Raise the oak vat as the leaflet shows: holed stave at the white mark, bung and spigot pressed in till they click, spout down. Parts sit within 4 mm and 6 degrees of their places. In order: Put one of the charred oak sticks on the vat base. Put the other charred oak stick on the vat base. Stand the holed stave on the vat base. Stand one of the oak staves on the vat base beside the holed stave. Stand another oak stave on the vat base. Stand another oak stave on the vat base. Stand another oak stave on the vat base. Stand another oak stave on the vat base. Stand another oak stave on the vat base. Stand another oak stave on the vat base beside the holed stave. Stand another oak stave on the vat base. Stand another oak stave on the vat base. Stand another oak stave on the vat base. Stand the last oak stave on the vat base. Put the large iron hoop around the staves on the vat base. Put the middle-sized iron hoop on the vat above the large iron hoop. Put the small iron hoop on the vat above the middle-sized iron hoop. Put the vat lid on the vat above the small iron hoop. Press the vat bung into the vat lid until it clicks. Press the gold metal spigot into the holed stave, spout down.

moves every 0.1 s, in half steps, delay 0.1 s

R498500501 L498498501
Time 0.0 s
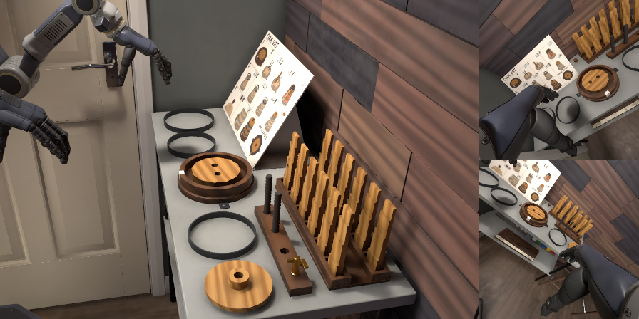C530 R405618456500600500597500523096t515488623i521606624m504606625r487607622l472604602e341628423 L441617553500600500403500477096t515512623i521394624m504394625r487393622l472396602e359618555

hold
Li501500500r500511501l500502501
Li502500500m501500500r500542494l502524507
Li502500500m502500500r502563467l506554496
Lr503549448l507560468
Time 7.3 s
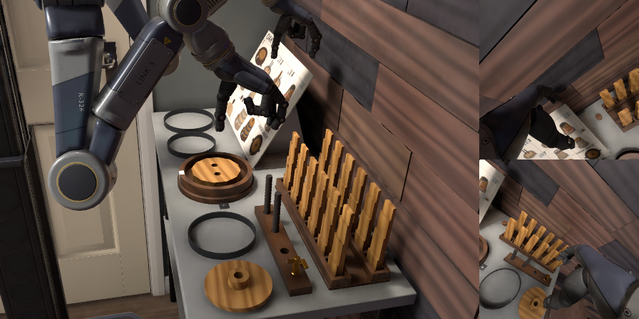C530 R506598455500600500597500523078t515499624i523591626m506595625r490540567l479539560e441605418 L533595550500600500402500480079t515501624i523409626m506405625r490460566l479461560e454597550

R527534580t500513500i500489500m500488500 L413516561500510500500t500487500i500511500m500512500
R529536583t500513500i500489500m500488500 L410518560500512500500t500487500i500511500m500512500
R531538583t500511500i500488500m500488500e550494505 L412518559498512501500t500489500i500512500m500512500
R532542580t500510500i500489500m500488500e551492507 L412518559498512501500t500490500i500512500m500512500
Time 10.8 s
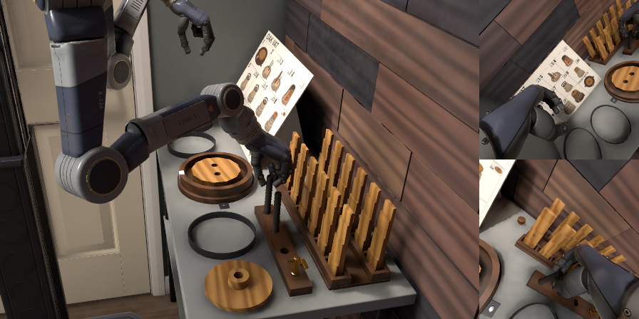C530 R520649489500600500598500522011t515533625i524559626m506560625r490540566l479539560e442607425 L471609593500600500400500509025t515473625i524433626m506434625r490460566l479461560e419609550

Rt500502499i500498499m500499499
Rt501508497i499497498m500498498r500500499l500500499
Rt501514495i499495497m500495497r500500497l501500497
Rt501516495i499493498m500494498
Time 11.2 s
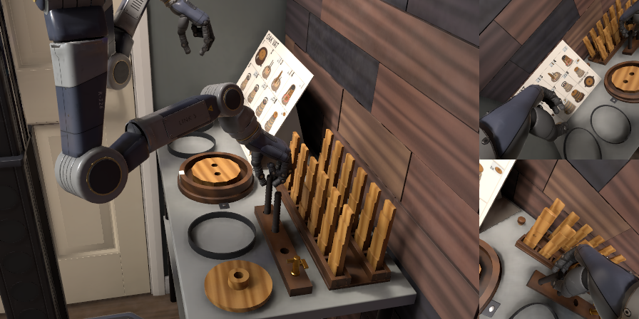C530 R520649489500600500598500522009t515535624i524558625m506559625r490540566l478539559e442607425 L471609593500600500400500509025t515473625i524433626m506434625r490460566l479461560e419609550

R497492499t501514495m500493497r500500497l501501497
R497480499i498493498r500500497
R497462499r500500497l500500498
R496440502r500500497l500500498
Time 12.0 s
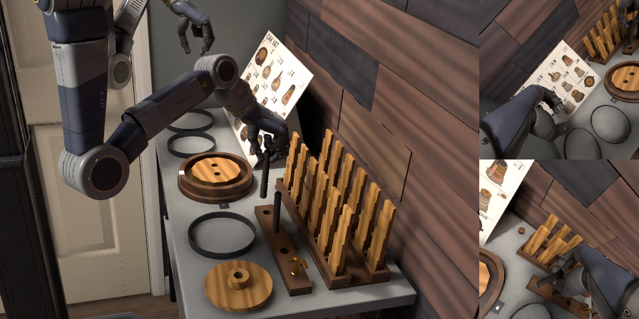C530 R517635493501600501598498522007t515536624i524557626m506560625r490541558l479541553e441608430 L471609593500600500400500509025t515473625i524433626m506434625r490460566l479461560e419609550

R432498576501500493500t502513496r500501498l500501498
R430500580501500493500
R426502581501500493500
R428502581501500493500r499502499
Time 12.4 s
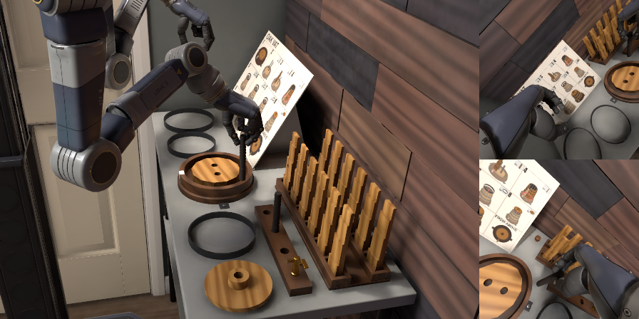C530 R502634510506600502597493522007t515536624i524557626m506559625r490542556l478542551e436610438 L471609593500600500400500509025t515473625i524433626m506434625r490460566l479461560e419609550

R431502579501500493500e443494559
R435502573501500493500e452490551
R447502559501500493500
R460504543502498495500
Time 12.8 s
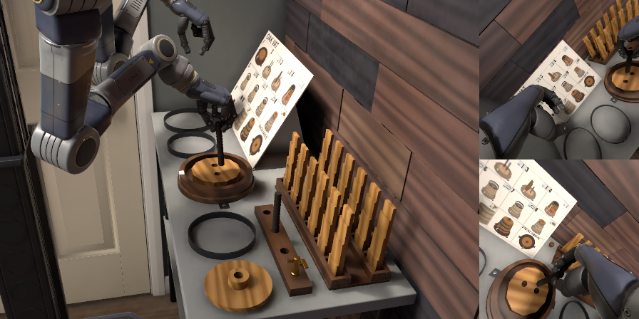C530 R488635528512599502597488522007t515536624i524557626m506559625r490543556l478542551e424608450 L471609593500600500400500509025t515473625i524433626m506434625r490460566l479461560e419609550

R474506526
R487512510
R496512502
R499508498
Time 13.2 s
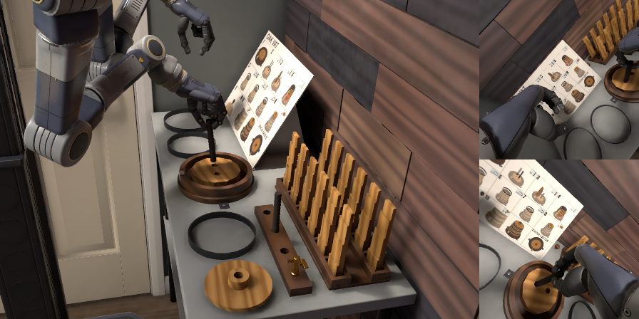C530 R483637533514599503596486522007t515536624i524557626m506559625r490543556l478542551e419607455 L471609593500600500400500509025t515473625i524433626m506434625r490460566l479461560e419609550

hold
hold
hold
R498506494504500498500
R498510494506500498500
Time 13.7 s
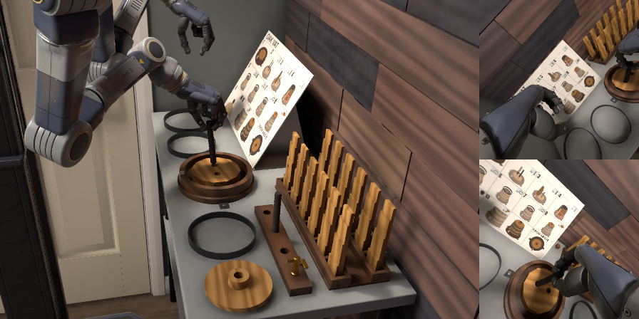C530 R483638533513599503596486522007t515536624i524557626m506559625r490543556l478542551e420607454 L471609593500600500400500509025t515473625i524433626m506434625r490460566l479461560e419609550

R498508494
R498506496
R504506498499500503500
R507504501499500507500
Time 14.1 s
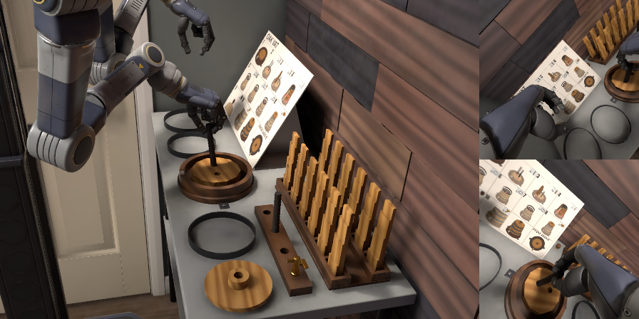C530 R483640533514599505596485522007t515536624i524557626m506559625r490543556l478542551e422608451 L471609593500600500400500509025t515473625i524433626m506434625r490460566l479461560e419609550

R512506502497500514500
R515508500498500516500
R511508500498500510500
hold
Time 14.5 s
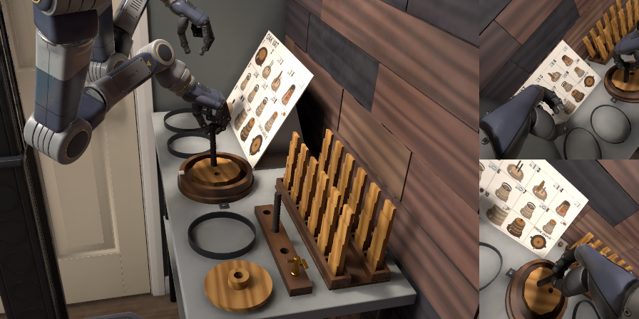C530 R486640533506600504597493522007t516536624i524557625m506559625r490543556l478542551e419606457 L471609593500600500400500509025t515473625i524433626m506434625r490460566l479461560e419609550

hold
hold
R497498497
R497494497
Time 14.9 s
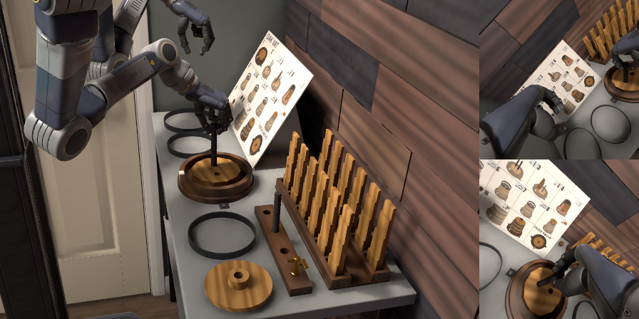C530 R486640533505600504597494522007t516536624i524557625m506559625r490543556l478542551e418606459 L471609593500600500400500509025t515473625i524433626m506434625r490460566l479461560e419609550

R491490495502500495500
R485488495504500490500
R484492494503500488500
R487494495502500490500
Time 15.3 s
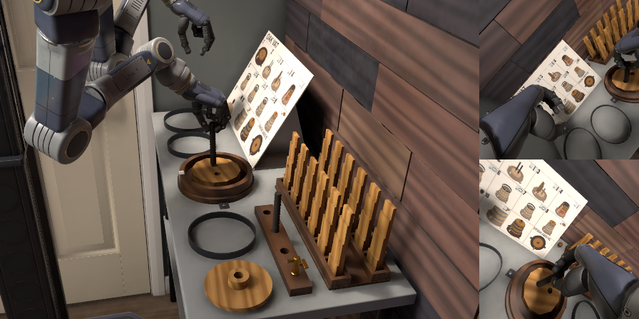C530 R485639533509600505597490522007t516536624i524557625m506559625r490543556l478542551e419607456 L471609593500600500400500509025t515473625i524433626m506434625r490460566l479461560e419609550

R491496495501500493500
R495498498500500496500t500513496
hold
hold
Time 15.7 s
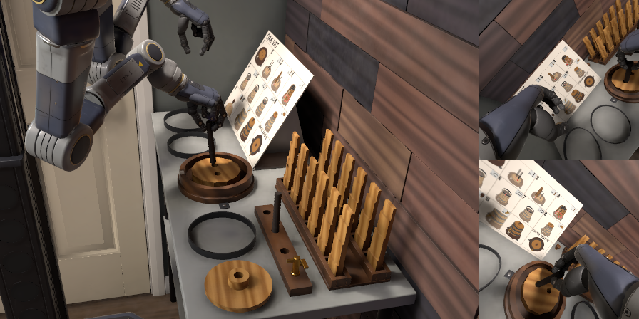C530 R483638533515599506596484522007t516536624i524557625m506559625r490543556l478542551e421608452 L471609593500600500400500509025t515473625i524433626m506434625r490460566l479461560e419609550

hold
R495504498500500496500
R493508499501500491500
R494508500
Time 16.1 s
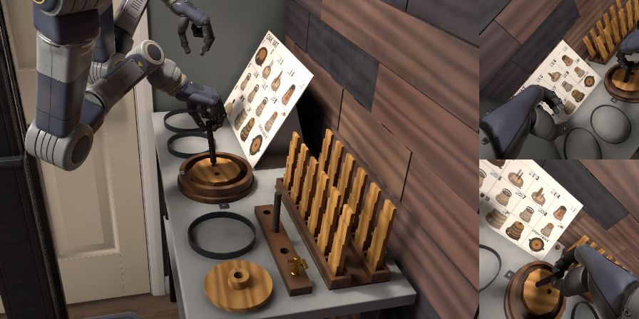C530 R483638533516599506596483522007t516536624i524557625m506559625r490543556l478542551e421608451 L471609593500600500400500509025t515473625i524433626m506434625r490460566l479461560e419609550

R499506498
R502504499500500504500
R506504500499500507500
R513504501497502512500e488494529
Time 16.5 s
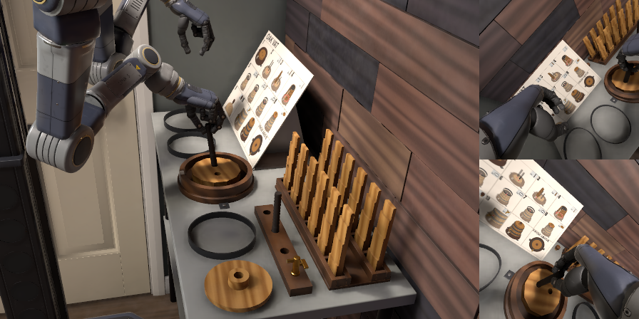C530 R483640533517598506596482522007t516536624i524557625m506559625r490543556l478542551e421608451 L471609593500600500400500509025t515473625i524433626m506434625r490460566l479461560e419609550

R514504503495500515500e487492536
R509502501498500510500e490494524
hold
hold
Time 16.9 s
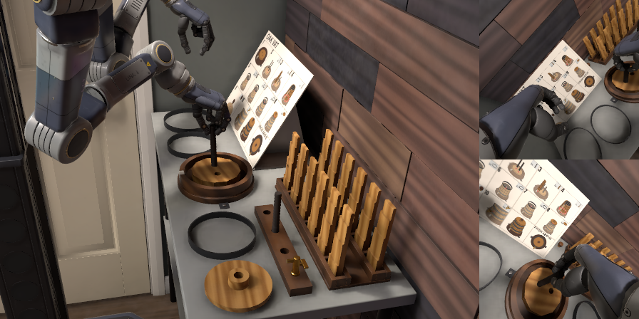C530 R486641534508600503597491522007t516536624i524557625m506559625r490543556l478542551e419606457 L471609593500600500400500509025t515473625i524433626m506434625r490460566l479461560e419609550

hold
hold
R502508499501500502500
R504518498500500504500
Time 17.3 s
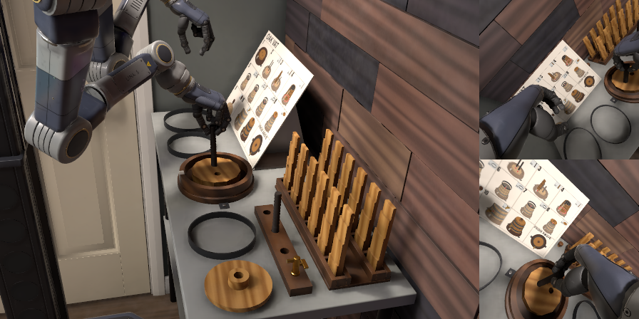C530 R485641534508600503597491522007t516536624i524557625m506559625r490543556l478542551e419606457 L471609593500600500400500509025t515473625i524433626m506434625r490460566l479461560e419609550

R504520498500500504500
R504518498500498504500t499510497i499496498m500495498
R501512497t500503499i500499499m500498499
Rt500499500i500501500m500501500
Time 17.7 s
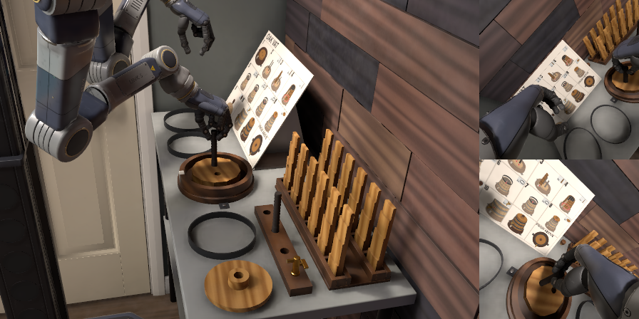C530 R486645534505600503597495523007t515536624i524557625m506559625r490543556l478542551e419606458 L471609593500600500400500509025t515473625i524433626m506434625r490460566l479461560e419609550

Rt500498500i500502500m500502500
R499498498t500497500i500503500m500503500
Ri500503500m500503500
Rt500498500i500503500m500502500
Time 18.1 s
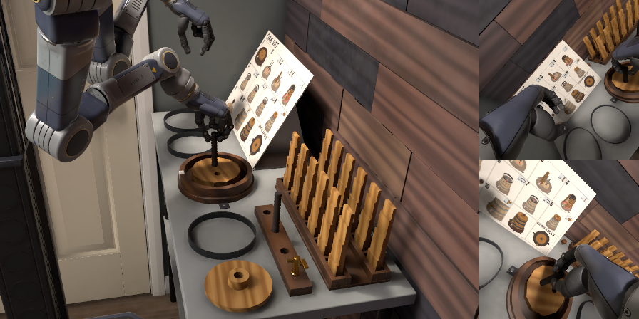C530 R487646534505600503597495523012t515533625i524559625m506562625r490543556l478542551e419606458 L471609593500600500400500509025t515473625i524433626m506434625r490460566l479461560e419609550

Ri500503500m500499500r500499502l500499501
Rt500496500i500505500m500502500r500498506l501498505
R498488496t500495500i500505500m500504500r500499504l500498504
R498474496r500499506l501499506
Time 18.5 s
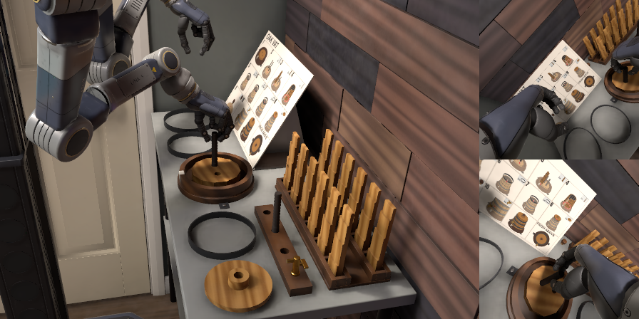C530 R487646534505600503597495523018t515531624i524563625m506563625r490542558l478541552e419606458 L471609593500600500400500509025t515473625i524433626m506434625r490460566l479461560e419609550

R500454496r500499505
R503444488l501500504
R515458470r500500502
R529478446r500500501e522512471
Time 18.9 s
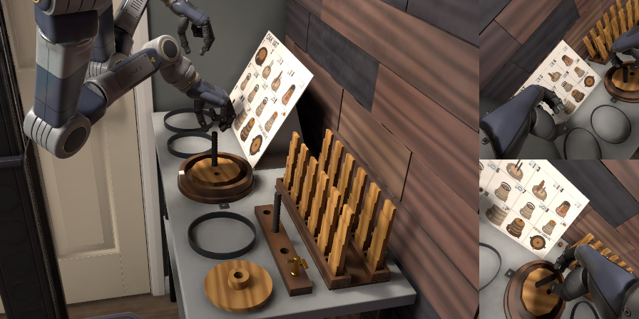C530 R487637533505600503597495523025t515527624i524567625m506567625r490540565l479539559e417605460 L471609593500600500400500509025t515473625i524433626m506434625r490460566l479461560e419609550

R542492426499500503500e541520448
R549500412e556520428
R551502411e574514408
R550500414501500502500e597502391
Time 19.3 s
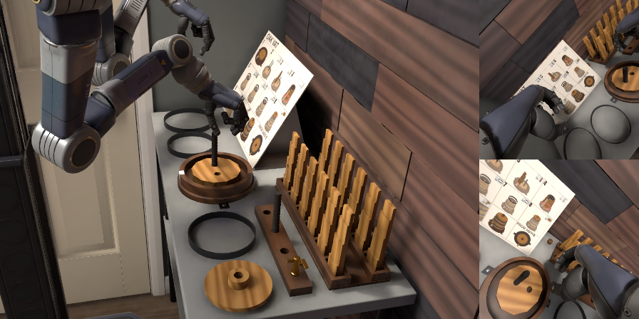C530 R496634518504600502597496523025t515527624i524567625m506567625r490540566l479539560e426609449 L471609593500600500400500509025t515473625i524433626m506434625r490460566l479461560e419610550

R552498413499500503500e600488388
R552504406e571476396
R551500409499500503500
R550502407
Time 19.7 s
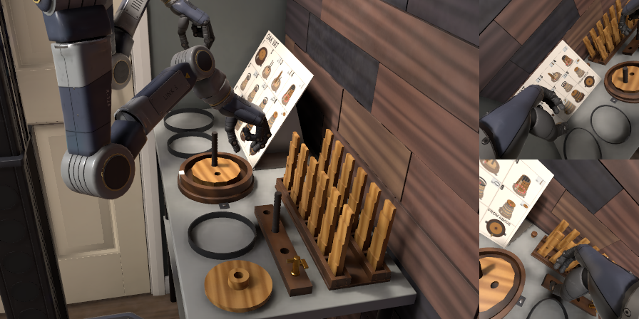C530 R508635499503600502597497523025t515527624i524567625m506567625r490540566l479539560e445607425 L471609593500600500400500509025t515473625i524433626m506434625r490460566l479461560e419609550

R551500411499500503500
R548502414
R540514431
R531526450
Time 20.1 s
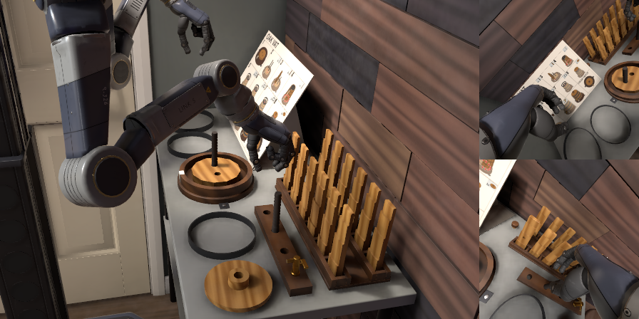C530 R519635479500600501597499523025t515527624i524567625m506567625r490540566l479539560e448600410 L471608593500600500400500509025t515473625i524433626m506434625r490460566l479461560e419609550

R516530471
R504528490
R497516499
hold
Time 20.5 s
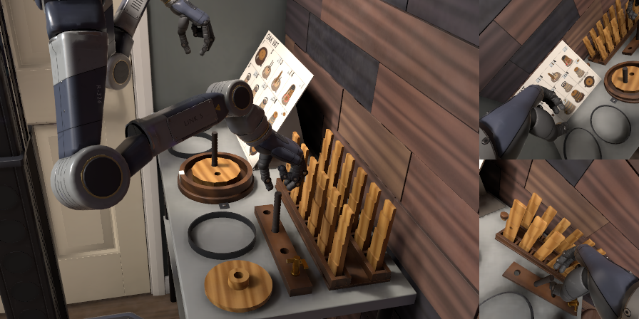C530 R524641472500600501597499523025t515527624i524567625m506567625r490540566l479539560e447598406 L471608593500600500400500509025t515473625i524433626m506434625r490460566l479461560e419609550

R497498499500500500500
hold
hold
R498506501
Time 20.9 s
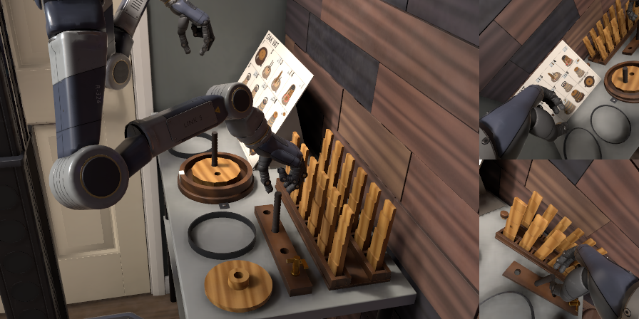C530 R524642472500600501597500523025t515527624i524567625m506567625r490540566l479539560e447598406 L471608593500600500400500509025t515473625i524433626m506434625r490460566l479461560e419609550

R498514501498500501500
R498522501
R498528501t500505500i500497500m500496500
R498526501i500496500
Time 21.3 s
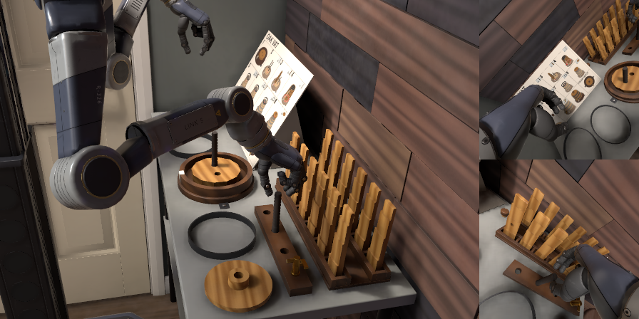C530 R524645472500600500597500523025t515527624i524567625m506567625r490540566l479539560e447599406 L471608593500600500400500509025t515473625i524433626m506434625r490460566l479461560e419609550

R497518499t500505500i500496500m500496500
R497508499t500505500i500496500m500496500
Rt500504500i500496500m500496500
Rt500505500i500496500m500495500
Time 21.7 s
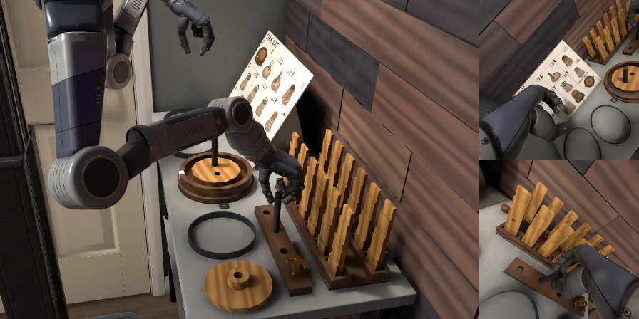C530 R524649472500600500597500523015t515533625i524562625m506562625r490540566l479539560e446599407 L471608593500600500400500509025t515473625i524433626m506434625r490460566l479461560e419609550

Rt500503500i500495500m500495500
Rt500503499i500499500m500499500
Rt500509497i499498499m500498498r500500499l500500499
Rt501514495i499496498m499496497r500500497l500500497
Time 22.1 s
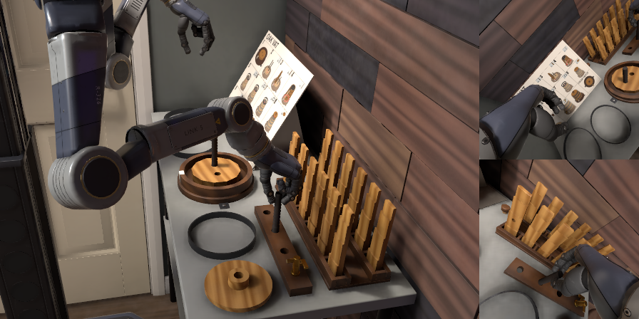C530 R524649472500600500597500523010t515534625i524559626m507559626r490540566l479539560e446599407 L471608593500600500400500509025t515473625i524433626m506434625r490460566l479461560e419609550

R497498499t501515495i498494498m499494497
R497488499i499492497m499493497r500500497l501500497
R497474499m500493497r500500497
R498452501t501512496l501501498
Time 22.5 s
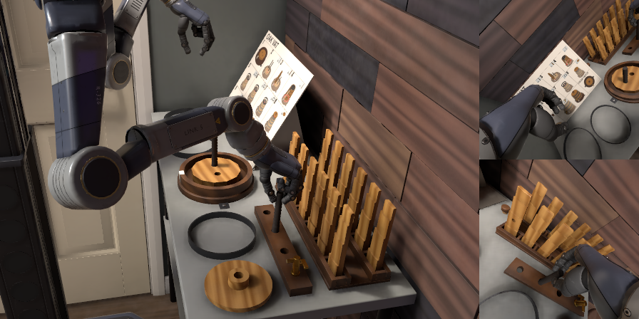C530 R524648472500600500597500523007t515537624i524560625m506559625r490540563l479539557e446599407 L471609593500600500400500509025t515473625i524433626m506434625r490460566l479461560e419609550

R497436503r500500497l500500498
R487442514
R474458531499500498500i498494498r500501497l500500498
R459476552500500496500
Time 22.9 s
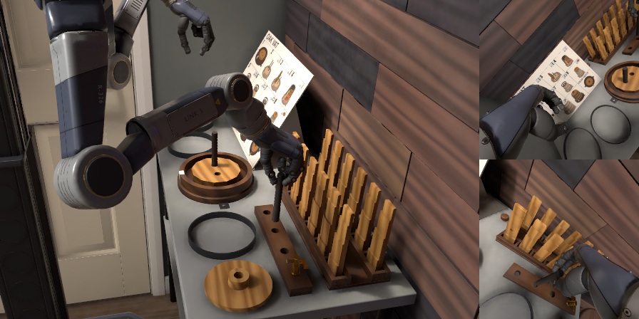C530 R523637474500600500597500523007t515537624i525559625m506559625r490540559l479540554e448599407 L471608593500600500400500509025t515473625i524433626m506434625r490460566l479461560e419609550

R446492568502500495500
R437500577501500493500i498493498r500501498l500501499
R436502579501500493500
R437502581501500493500
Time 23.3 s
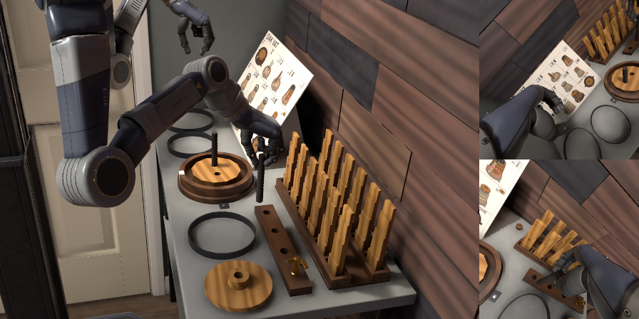C530 R512634488504600501597496523007t515537624i524559625m506559625r490541557l478540552e447603414 L471609593500600500400500509025t515473625i524433626m506434625r490460566l479461560e419609550

R435502582502500495500r500502499l500501499
R434502580502500495500
R436502579501500493500
R442500573
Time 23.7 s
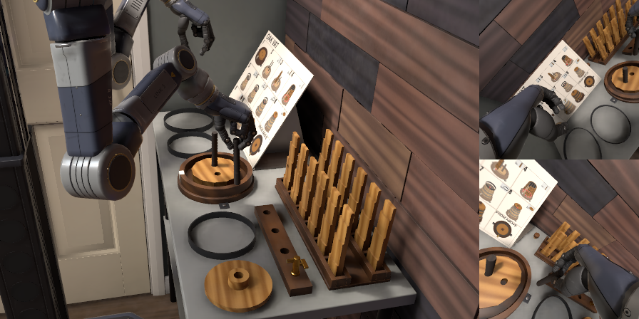C530 R499635506509600502597491522007t515537624i524559625m506559625r490543556l478542551e444607426 L471609593500600500400500509025t515473625i524433626m506434625r490460566l479461560e419609550

R447500564500500496500
R461504547
R474506531501498497500
R487510514
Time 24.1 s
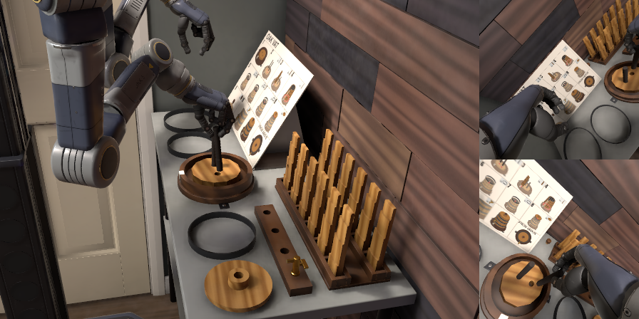C530 R488635520512599502597487522007t515537624i524559625m506559625r490544555l478542551e435610440 L471609593500600500400500509025t515473625i524433626m506434625r490460566l479461560e419609550

R494512502502500499500
R499510498
hold
hold
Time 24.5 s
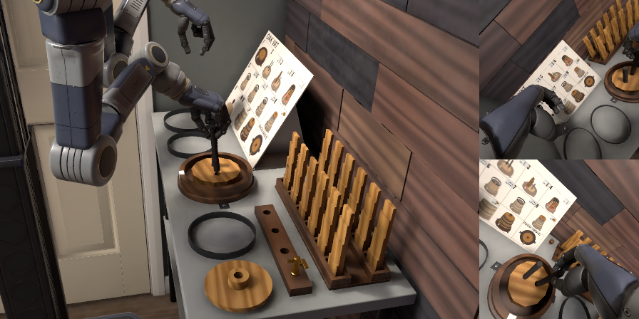C530 R486637522513599503596487523007t515537624i524559625m506559625r490544555l478542551e435610440 L471609593500600500400500509025t515473625i524433626m506434625r490460566l479461560e419609550

R497500497
hold
hold
R497504497503500497500
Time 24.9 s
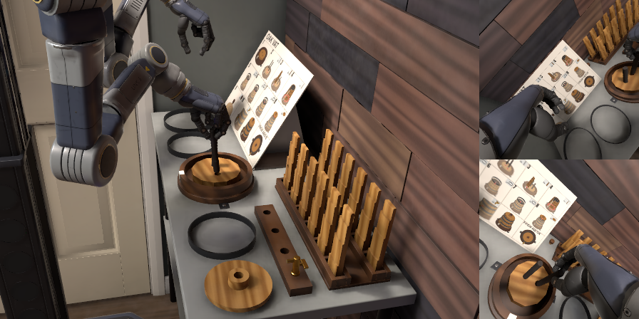C530 R486638522513599503596486523007t515537624i524559625m506559625r490544555l478542551e435610440 L471609593500600500400500509025t515473625i524433626m506434625r490460566l479461560e419609550

R495508493507500495500
R496508495
R499506498
R502504499500500504500t500512496
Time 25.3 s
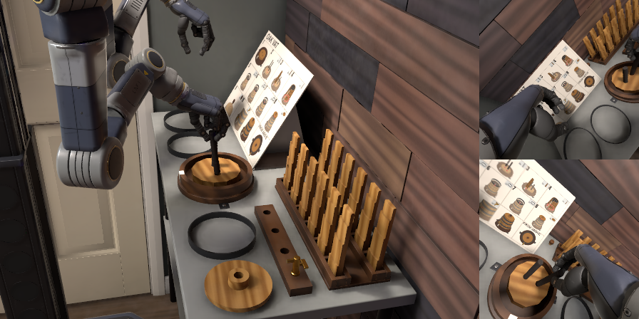C530 R486639522516599506596484522007t515537624i524559625m506559625r490544555l478542551e439609436 L471609593500600500400500509025t515473625i524433626m506434625r490460566l479461560e419609550

R506504500499500507500
R512504502498500512500
R514504503497500514500
R509502501498500510500
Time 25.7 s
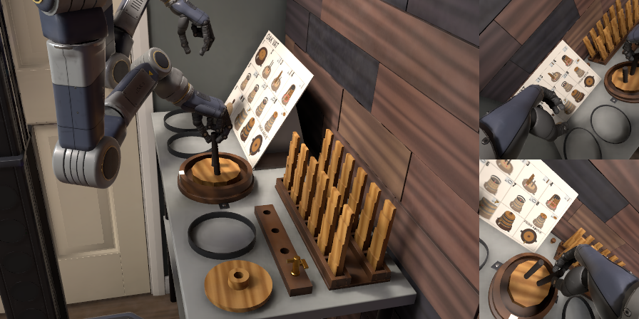C530 R487640522510599505597489522007t515537624i524559625m506559625r490544555l478542551e436610439 L471609593500600500400500509025t515473625i524433626m506434625r490460566l479461560e419609550

hold
hold
hold
hold
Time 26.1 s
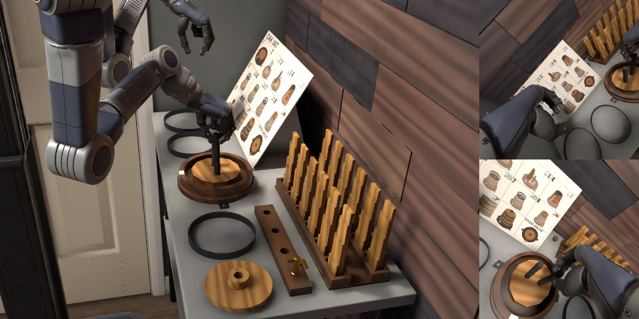C530 R488641523505600504597494522007t515537624i524559625m506559625r490544555l478542551e432610442 L471609593500600500400500509025t515473625i524433626m506434625r490460566l479461560e419609550

R501508497501500502500 L506500489
R504516498499500503500 L517502478500498500500
R506520498500500504500 L531506461500496500500
R504520498500500504500t499509497i499494498m500495498 L545510442500494500500
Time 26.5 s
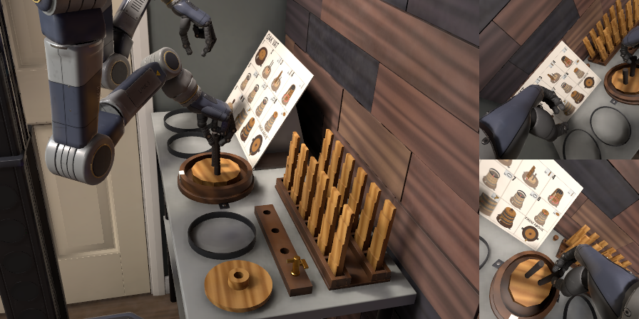C530 R489643523504600503597495522007t515537624i524559625m506559625r490544555l478542551e432610443 L473609591500600500400500508025t515473625i524433626m506434625r490460566l479461560e418609549

Rt500503499i500498499m500498499 L556512428500492500500
R497500499t500499500i500501500m500501500 L564514421500490500500
R497486499t500498500i500503500m500502500 L566514420500490500500
R497472499t500497500i500504500m500503500 L566514420501490497500
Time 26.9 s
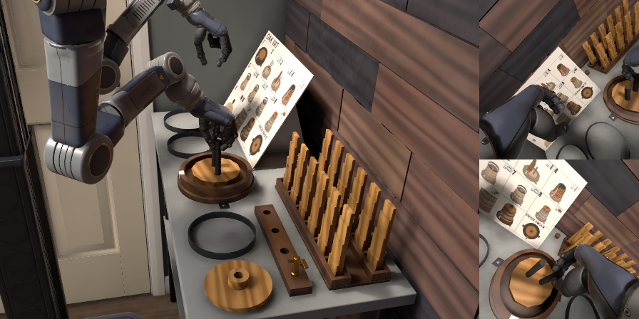C530 R489645522502600503597497522009t515536624i524560625m506560625r490544555l478542551e432610443 L485612577499600500400499502025t515473625i524433626m506434625r490460566l479461560e413610546

R499448498t500496500i500504500m500504500 L566516420501490497500
R499428498t500493500i500505500m500506500r500498504l501498504 L564516421499490498500
R500420496t500494500l500499503 L564514421499492498500
R501422487498498501500r500498507l501498505e479494542 L566514420499492498500
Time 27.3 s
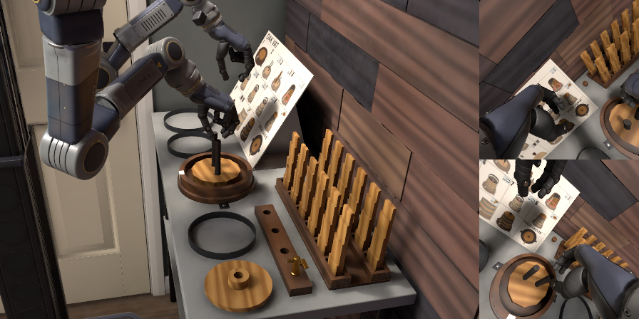C530 R489635523502600503597497522019t515531624i524565625m506565625r490543557l478541552e428609448 L500616559499600500400499494025t515473625i524433626m506434625r490460566l479461560e414610547

R509442464498496501500r500499504l500500503 L566514420499490498500
R520464439500494500500t500499500r500500504l500500503 L566514420500490500500
R527478415500492500500r500500502l500500502 L567514417500490500500
R531482400500490500500r500500502 L565514418499490498500
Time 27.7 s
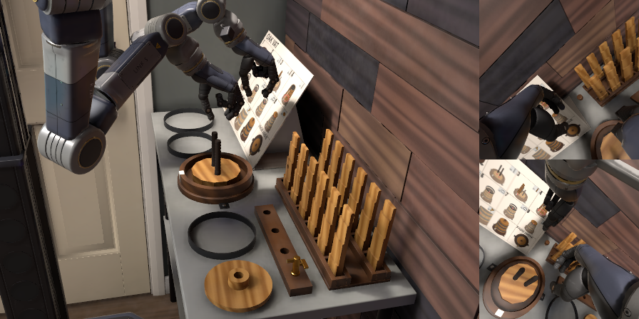C530 R492622515502600503597497525025t515527624i524567625m506567625r490541563l478540557e427609449 L515619542499600500401499488025t515473625i524433626m506434625r490460566l479461560e425609548

R534482396500490500500r500500502l500500501e582486372 L565514418499492498500
R532482397498490501500l500500501e555470379 L562514421499492498500
R531482400498490501500r500499501e528460386 L550520438499492498500
R530482401498490501500l501499501e504456396 L534526457499494498500
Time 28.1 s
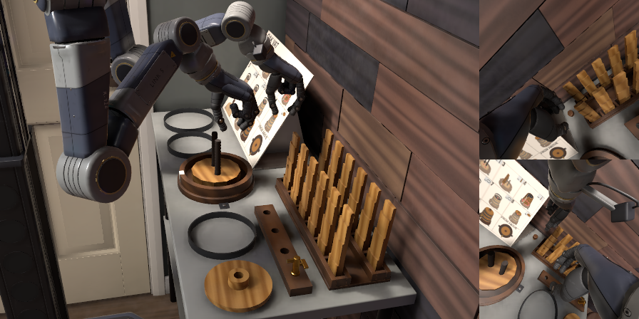C530 R500618493502600502595497532026t515526624i524567625m506567625r490541566l478540559e444606422 L531623524499600500402499481025t515473625i524433626m506434625r490460566l479461560e439605546

R528482401498490501500e483454409 L517528478
R528482401498490501500e473454420 L504524494
R530482402498490501500e469454431 L498514501
R532484402500490500500 L496506502500500500500
